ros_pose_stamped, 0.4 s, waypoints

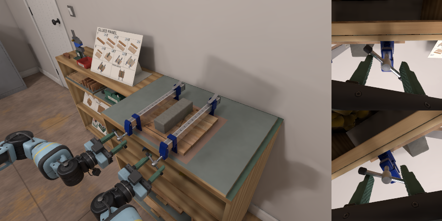R 661 -98 41, 100 1 0, -1 97 26, 53. L 653 101 42, 100 0 0, 0 97 24, 53. Base. Camera 387 -445 612, 56 56 -61, 67 -74 -6
right_pose: {position: {x: 0.6606, y: -0.0978, z: 0.0407}, orientation: {x: 0.088, y: 0.702, z: 0.095, w: 0.700}}
right_gripper: {position: 0.0529}
left_pose: {position: {x: 0.6531, y: 0.1011, z: 0.0419}, orientation: {x: 0.087, y: 0.702, z: 0.086, w: 0.702}}
left_gripper: {position: 0.0528}
base: {forward: 0.0000, left: 0.0000, turn_left: 0.000}

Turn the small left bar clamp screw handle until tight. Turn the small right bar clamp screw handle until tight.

right_pose: {position: {x: 0.6619, y: -0.0995, z: 0.0426}, orientation: {x: 0.403, y: 0.581, z: 0.408, w: 0.577}}
left_pose: {position: {x: 0.6538, y: 0.1006, z: 0.0416}, orientation: {x: 0.404, y: 0.583, z: 0.398, w: 0.582}}
base: {forward: 0.0002, left: -0.0001, turn_left: 0.000}
